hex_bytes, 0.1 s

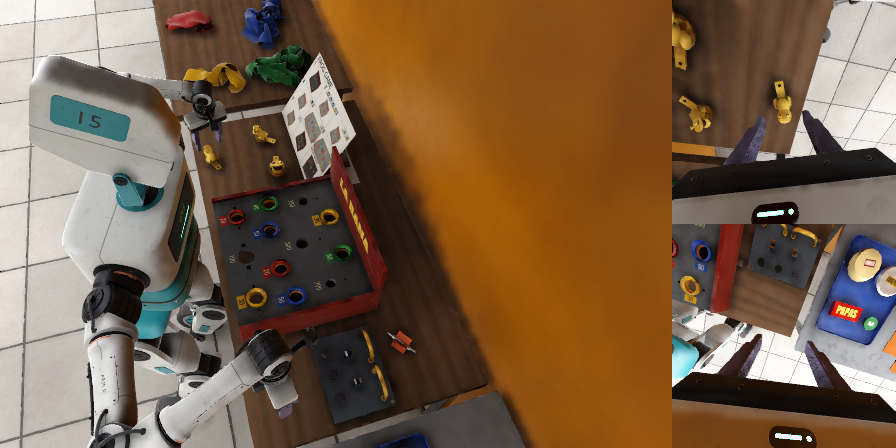R -63 1072 281, 0 100 0, 47 0 -88, 80. L -369 1289 1190, -11 99 14, -81 -1 -59, 68. Base. Camera 1400, 5 83 56, 100 -6 0

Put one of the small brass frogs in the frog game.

8008008008008008005FD8097FF843800800800776800800800
